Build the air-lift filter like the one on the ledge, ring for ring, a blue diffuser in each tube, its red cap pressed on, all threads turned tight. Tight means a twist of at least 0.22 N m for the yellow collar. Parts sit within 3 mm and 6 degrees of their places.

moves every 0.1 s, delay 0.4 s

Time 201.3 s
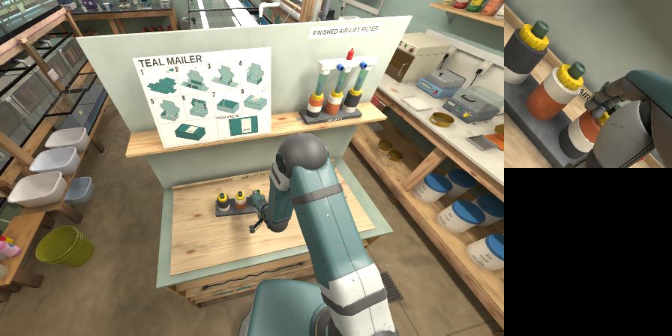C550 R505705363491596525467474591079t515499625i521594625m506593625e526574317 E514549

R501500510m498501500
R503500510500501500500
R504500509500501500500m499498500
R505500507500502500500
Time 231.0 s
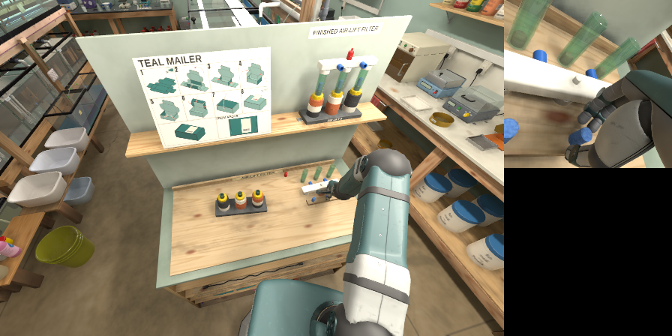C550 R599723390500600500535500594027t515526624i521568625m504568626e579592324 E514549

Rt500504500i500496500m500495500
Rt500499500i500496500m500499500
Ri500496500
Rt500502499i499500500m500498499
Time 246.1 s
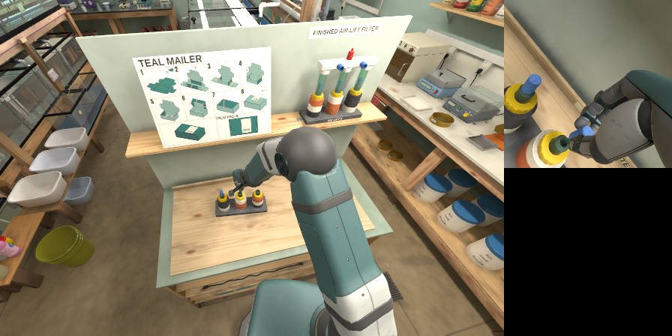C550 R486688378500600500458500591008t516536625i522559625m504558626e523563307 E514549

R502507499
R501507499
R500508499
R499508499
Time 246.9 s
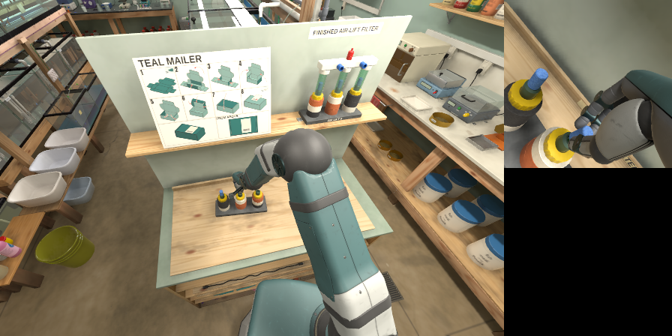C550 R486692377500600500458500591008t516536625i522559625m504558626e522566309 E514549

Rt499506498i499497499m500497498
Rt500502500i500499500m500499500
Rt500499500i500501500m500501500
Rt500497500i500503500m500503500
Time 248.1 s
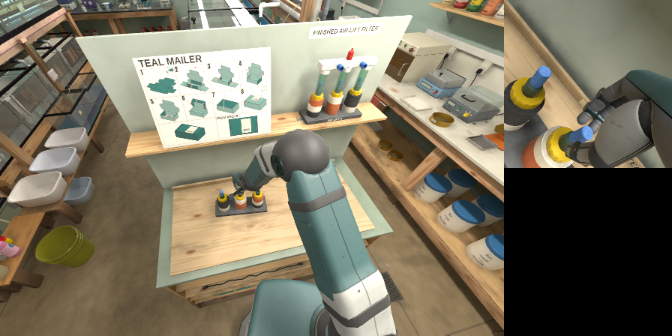C550 R486693377500600500458500591027t516526624i522569625m504568625e522566309 E514549

R500497500
R501486500
R506475500500502500500
R525475501500507502500
R544484502499513503500
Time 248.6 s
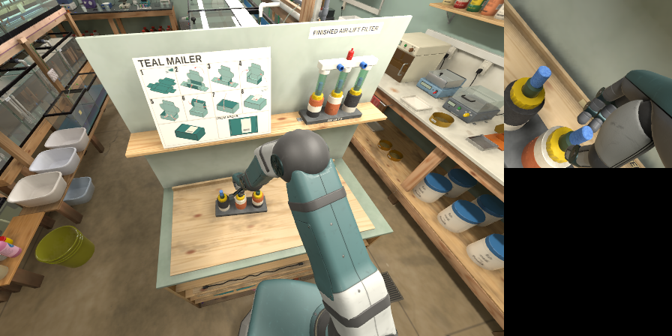C550 R486692377500600500458500591028t515525624i522568625m504569625e522566309 E514549

R556497503499516504500
R559506503499517504500
R559512503499518504500
R558514503500518504500
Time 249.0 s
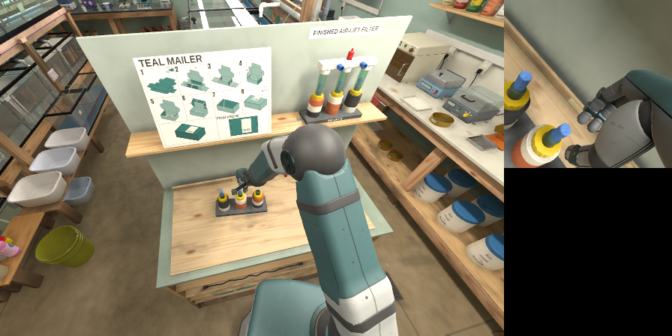C550 R493684378498600501464499593028t515525624i522568625m504569625e526560306 E514549

R558516503500518504500
R559518503500518504500
R559518503500517504500
R558519502501517504500
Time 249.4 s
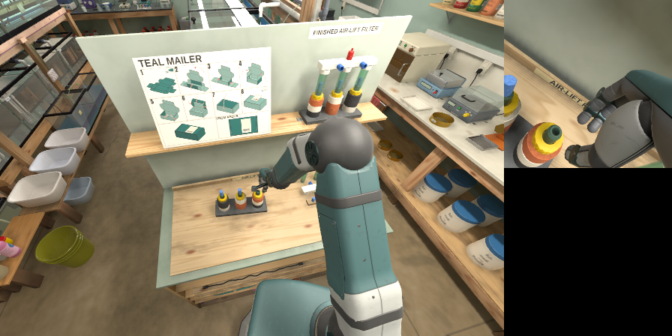C550 R518687379491600501491498600028t515525624i522568625m504569625e538559308 E514549

R558520502501517504500
R557521502501517504500
R557521502501517504500
R557521502501517504500
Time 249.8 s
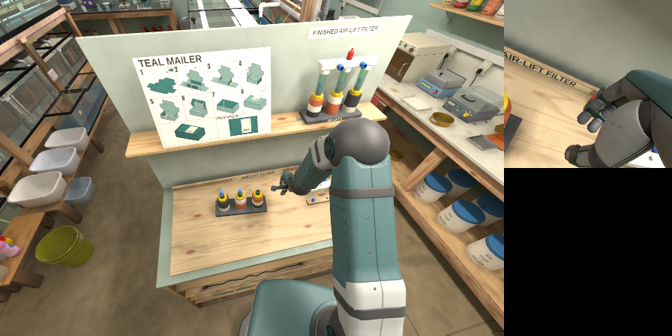C550 R538694380486599503514499599028t515525624i522568625m504569625e546562312 E514549

R555522502501516503500
R552521502502515503500
R543517501502512502500
R533512500501509502500
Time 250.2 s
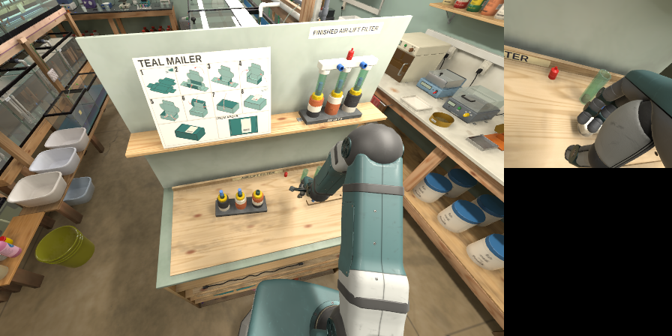C550 R564704381481598509541500591028t515525624i522568625m504569625e561571318 E514549

R519506499
R507502499500502500500
R502500500
hold
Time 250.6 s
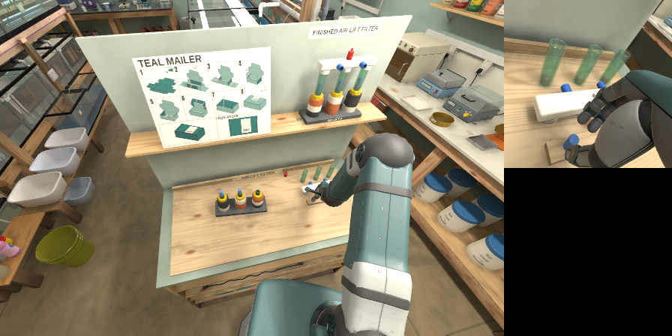C550 R579710383479597514556500583028t515525624i522568625m504569625e569577320 E514549

hold
hold
R497507503500499500500
R493514507500498500500
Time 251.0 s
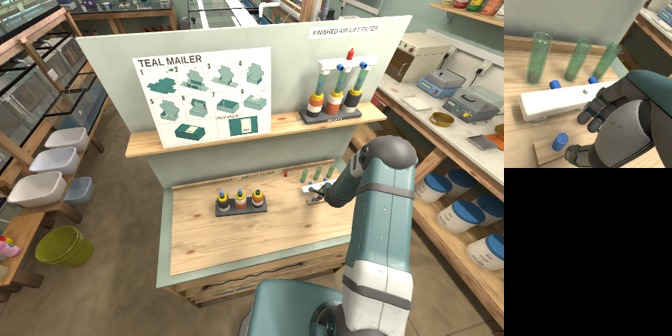C550 R583712383479597515558500581028t515525624i522568625m504569625e572579321 E514549

R493520508500498500500
R495520507
R497518503500499500500
R498514501
R500508500
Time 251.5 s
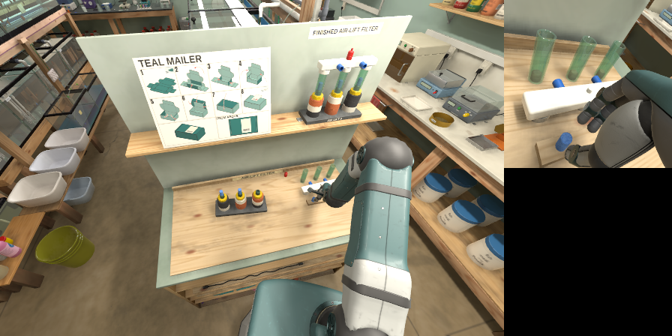C550 R581715384479597515557500582028t515525624i522568625m504569625e571583323 E514549

R500503500
hold
hold
Rt500505500i500496500m500495500
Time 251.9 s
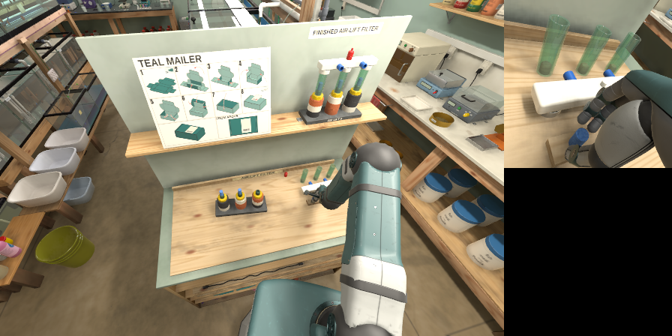C550 R580722386479597514556500583028t515525624i522568625m504569625e571588326 E514549

hold
Rt500505500m500495500
Rt500504500i500496500m500495500
Rt500504500i500496500m500495500
Rt500504500i500496500m500495500
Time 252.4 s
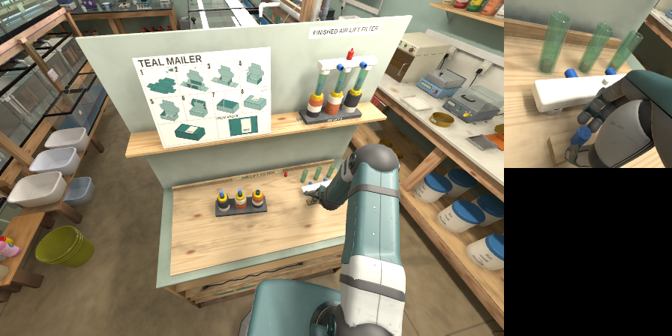C550 R580723386479597514556500583027t515526624i522567625m504568625e571589326 E514549

Rt500504500i500496500m500495500
Rt500504500i500496500m500495500
Rt500499500i500495500m500499500
Rt500504499i499499499m501499499
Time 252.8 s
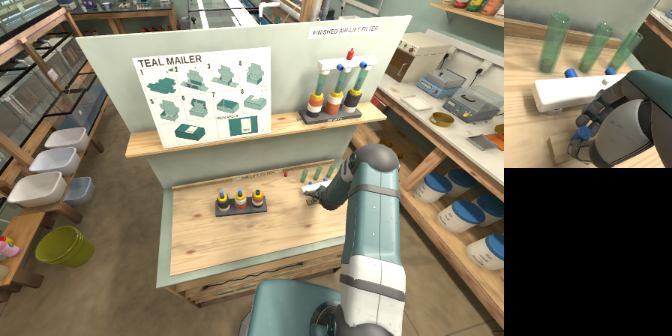C550 R580723386479597514556500583015t515532624i522562625m504561625e571589326 E514549

Rt500508497i499497498m501498498
Ri499499499
R500498500t500506498m500498499
R500492500
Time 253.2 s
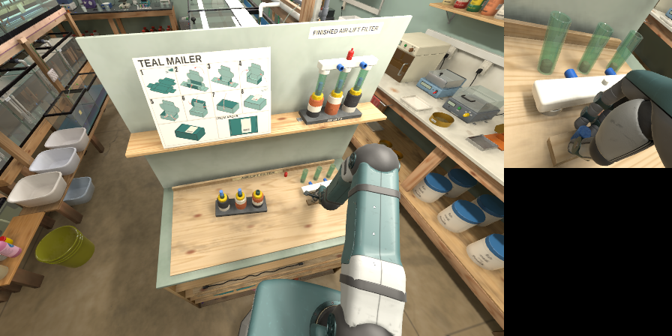C550 R580722386479597514556500583010t515533625i522559626m504558626e571589326 E514549

R497484500i500496499
R485478499500497500500
R470476498500494500500
R459475497500492500500
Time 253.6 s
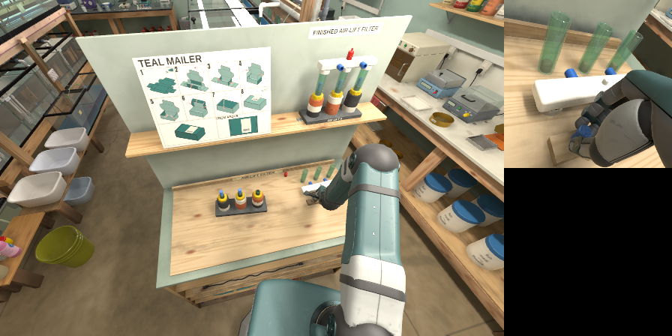C550 R580722386479597514556500583009t516535624i521560625m504558625e571589326 E514549

R454475497500491500500
R452475497500490500500
R451475497500490500500t500506499m500497499
R450476497500490500500i500496499
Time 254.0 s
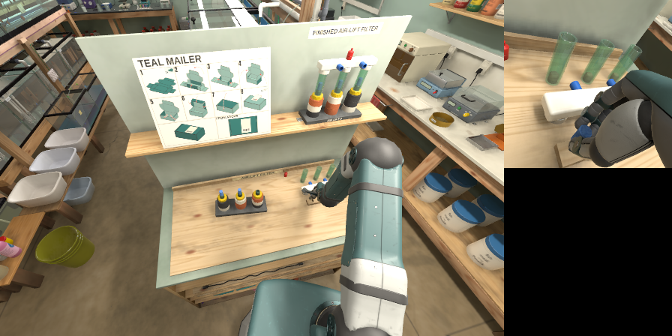C550 R574714385478597514552500585009t515535624i521559625m504558625e567581323 E514549

R449476498500490500500t500507498
R449477498500489500500t500508498i500495499m500496499
R449478497499489500500
R448479496499490501500i499495498
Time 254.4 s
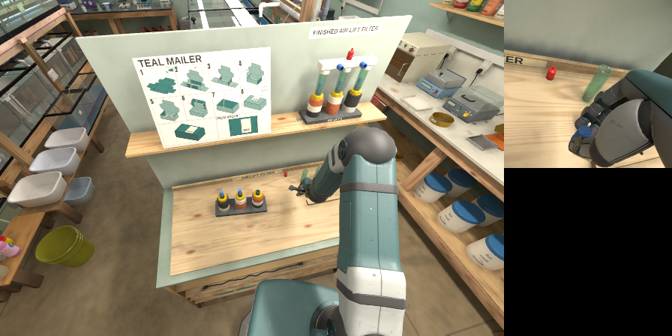C550 R555704384477597511540499592009t515534624i521559625m504558625e556572319 E514549

R448480497500490501500
R449482497500490500500
R452487497500490500500
R461495497500492500500
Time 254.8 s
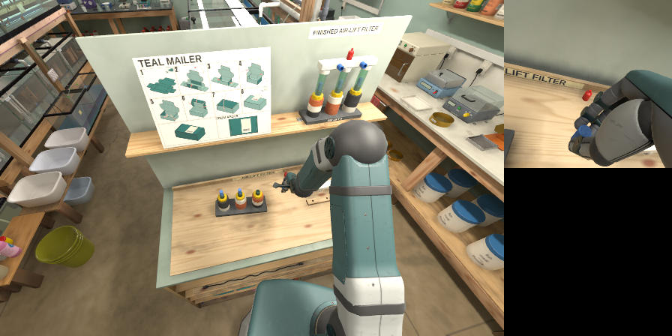C550 R535694382476597507526499597009t515535624i522559626m504558626e546564314 E514549

R472502498500495500500
R485504499500497501500t500505498i500497499m501498499
hold
hold
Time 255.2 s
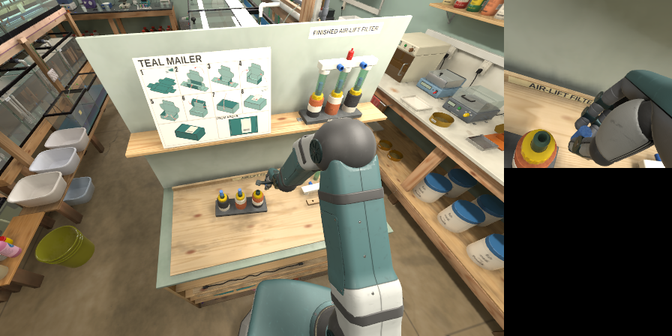C550 R515687381475597503511500599009t515535624i521559625m504557626e537560309 E514549

hold
R500503499
R500506499
R500507499500500500500
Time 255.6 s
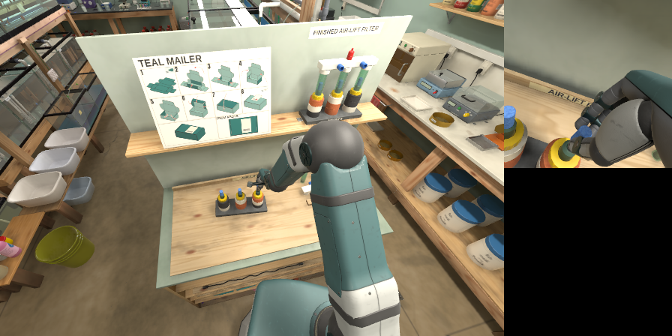C550 R508688380474597502506500600009t515534624i521559625m504558626e534561309 E514549

R500507500
R500508500
R499508500
R499505500
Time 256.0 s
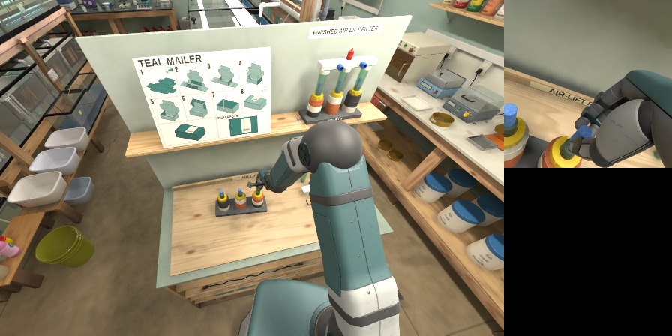C550 R507689380474597502506500600009t515534624i521559625m504558626e534562310 E514549

Rt500506499m500497499
hold
Rt500507498
Rt500505499m500498499
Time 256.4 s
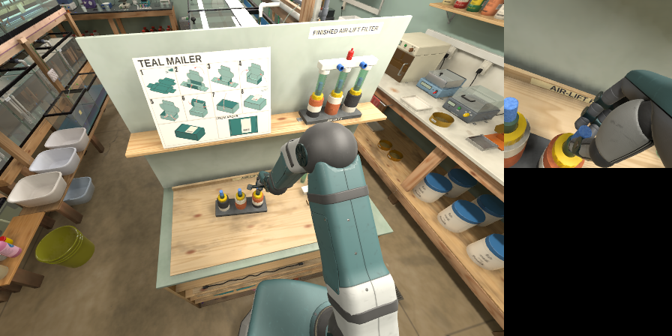C550 R507692380474597502506500600009t515534624i521559625m504558626e533564312 E514549

Rt500502500i500499500m500499500
Rt500499500i500501500m500501500
Rt500497500i500503500m500503500
Rt500495500i500505500m500505500
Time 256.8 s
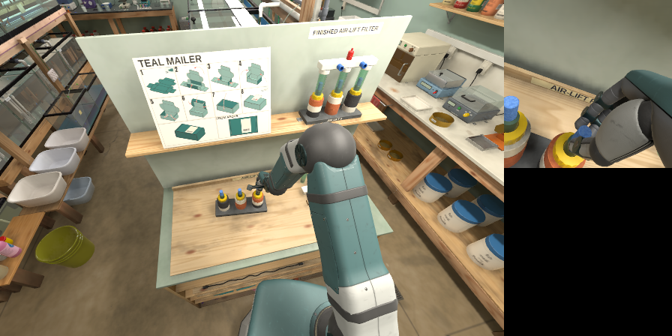C550 R507692380474597502506500600009t515534624i521559625m504558626e533564312 E514549

Rt500483500i500517500m500518500
Rt500486499i500514500
Rt500490499i500510500m500511499
hold
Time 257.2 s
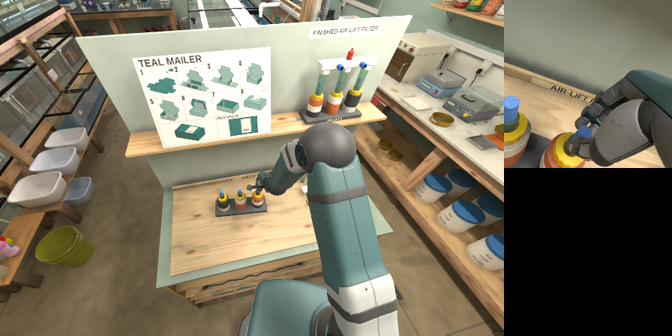C550 R507692380474597502506500600012t515533625i521560625m504559626e533564312 E514549

hold
hold
hold
R501497500
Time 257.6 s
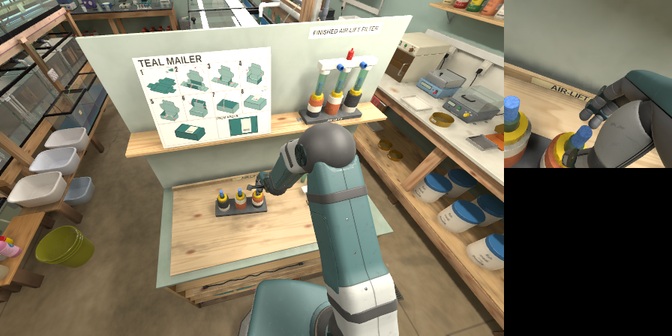C550 R507693380474597502506500600041t515519624i521575625m504575626e533564312 E514549

R503486501
R508476504500501499500
R523478513500502497500
R540487523500503495500
R549497529500504494500
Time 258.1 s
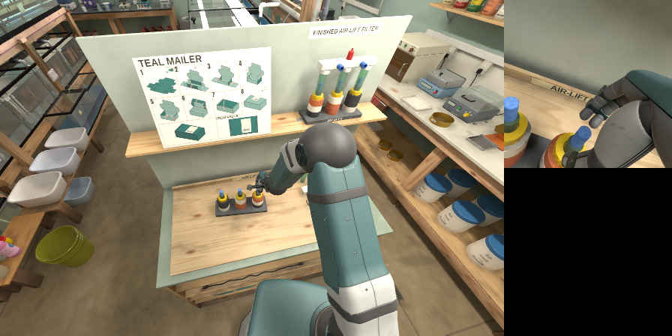C550 R507692380474597502506500600042t515518624i521575625m504575625e533564312 E514549

R551503531500504494500
R552507530500503494500
R552508529500503494500
R552511528499503494500
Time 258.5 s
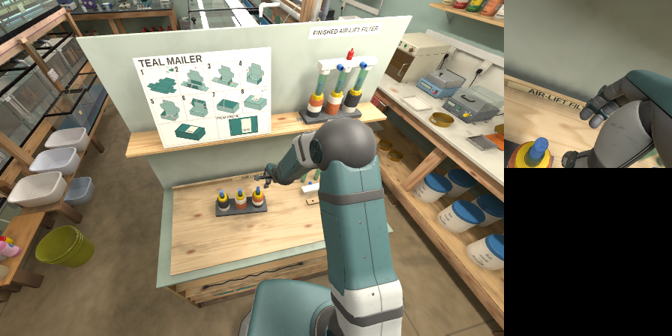C550 R519684387479598503509499600042t515518624i521575625m504575625e538560309 E514549

R552512529499502494500
R551513529499502494500
R551514528500501495500
R549516527500501495500
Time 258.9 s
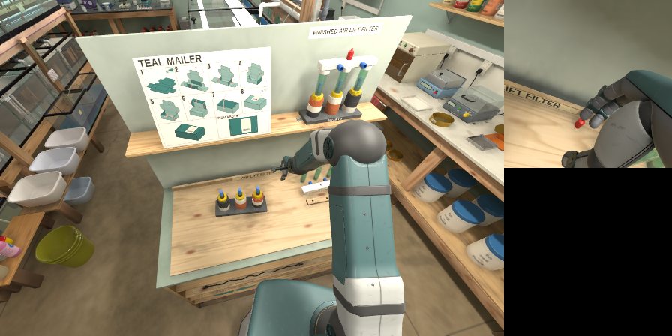C550 R540687399487599503514499599042t515518624i521575625m504575625e547565315 E514549

R546517525499501495500
R537517520499500496500
R526515514500500497500
R514509507
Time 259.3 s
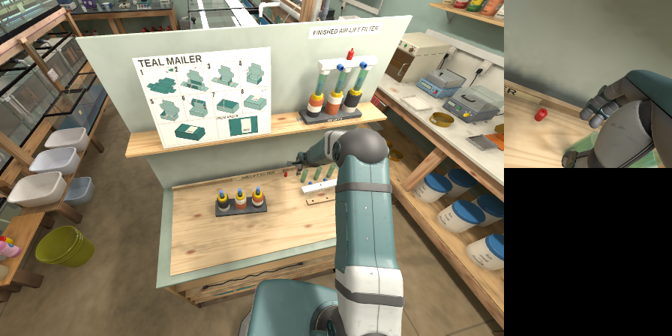C550 R560693411495600501516500599042t515518624i521575625m504575625e556575321 E514549

hold
hold
hold
R495509501500499500500
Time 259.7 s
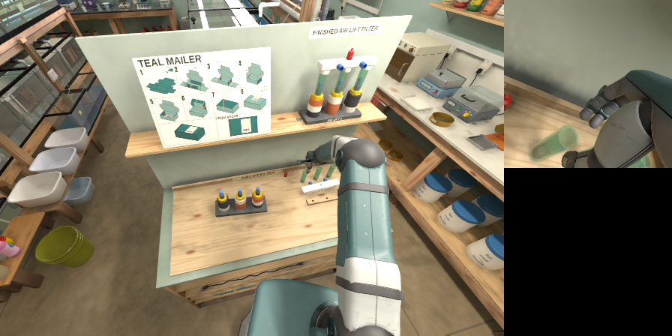C550 R574700419500600500516500599042t515518624i521575625m504575625e562586326 E514549

R491518502500498500500
R492527501
R497529501
R500525500
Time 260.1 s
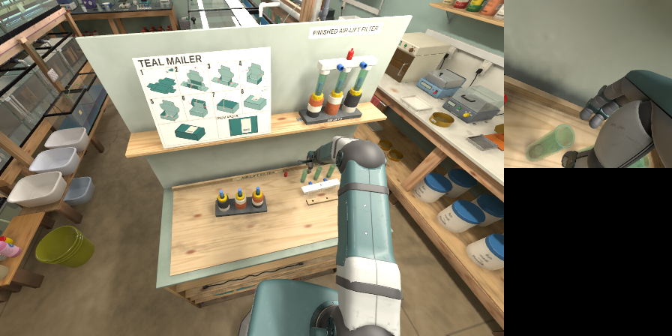C550 R574700419500600500516500599042t515518624i521575625m504575625e563587327 E514549

R500518500
R500509500
hold
hold
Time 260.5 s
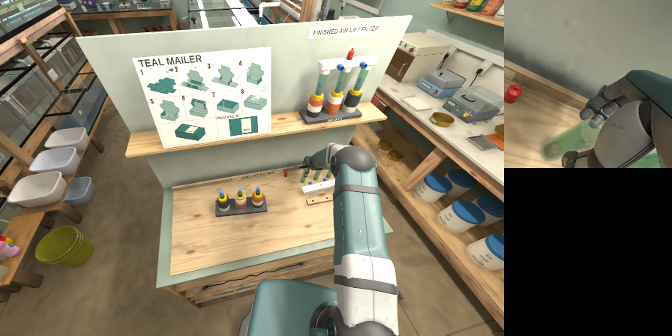C550 R572711420500600500515500599042t515518624i521575625m504575625e562594329 E514549

hold
hold
Rt500505500i500495500m500496500
hold
Ri500495500m500496500
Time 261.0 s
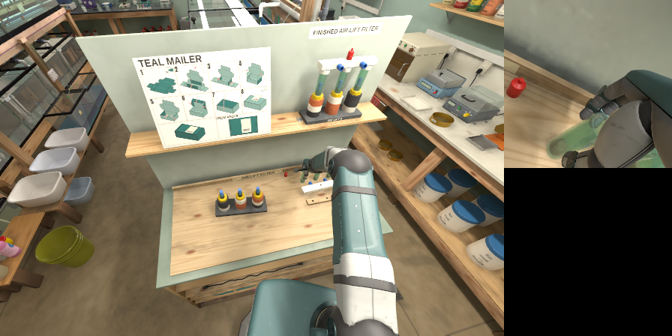C550 R572715420500600500515500599042t515518624i521575625m504575625e562598330 E514549

Rt500503500i500495500m500496500
Rt500503500i500495500m500496500
Ri500495500m500496500
Rt500503500i500495500m500496500
Rt500503500i500495500m500496500
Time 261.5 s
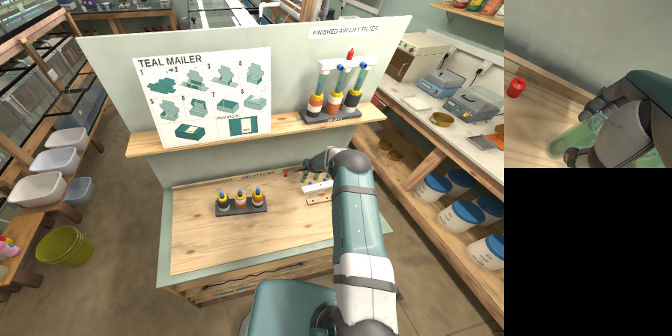C550 R572714420500600500515500599033t515522624i521570625m504571625e562598330 E514549

Rt500498500i500499500m500496500
Rm500496500
Ri500501499m500496500
Rt500501500i500498499m500501500
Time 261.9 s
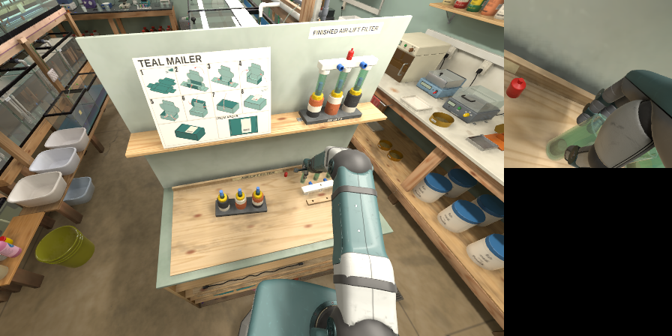C550 R572714420500600500515500599026t515525624i521565626m504566625e562598330 E514549

Rt500506499i500495499m500500499
Rt500509499i500494499m500499499
R500499499t500506499i500496499
R500491499t501506499i499496499
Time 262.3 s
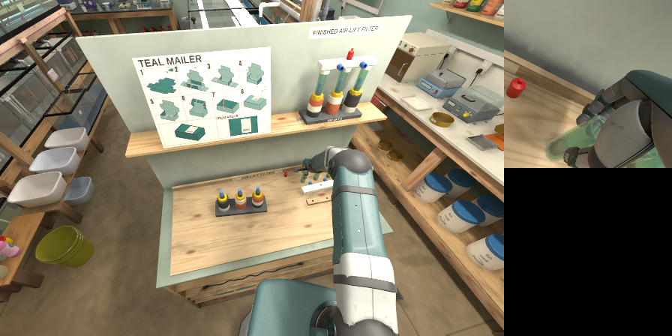C550 R572714420500600500515500599026t515522624i521565625m504563625e562598330 E514549

R498481499t501507499i499495499
R485473494500498500500t501508498i499494498m500498499
R470470488500495500500
R459470484499493500500t501509498i500493498m500497499
R453472481499492500500t501511498i500492498
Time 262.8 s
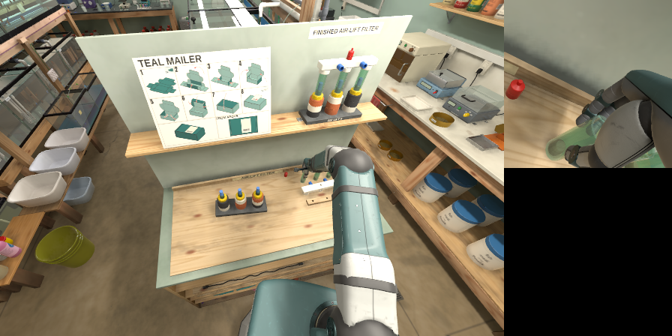C550 R572711419500600500515500599024t515525624i521563625m504563625e562595330 E514549

R451474480500492500500t501512498i500491498m500496499
R450475480500491500500
R448476479499491500500t501512497
R447477479499491500500
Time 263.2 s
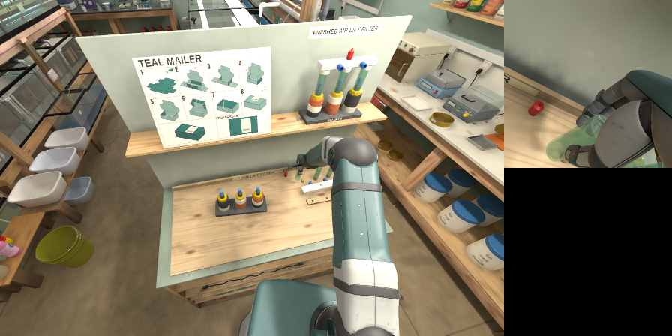C550 R557699413500600500506500600023t515525624i521563625m504563625e555581325 E514549

R447478479499491500500
R448479480499490500500
R447479479500490500500
R447480479500490501500
